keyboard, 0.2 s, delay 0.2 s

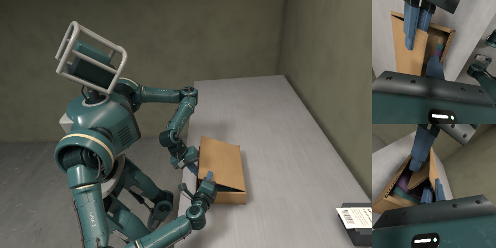R 17 702 651, 29 10 95, 39 -92 -2, 8. L -33 710 682, 43 90 -3, -90 43 8, 0. Base. Camera 828, -6 56 83, 99 11 0

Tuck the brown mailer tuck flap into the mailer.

R> a2 f7 l3 x4 L> a2 f6 w1
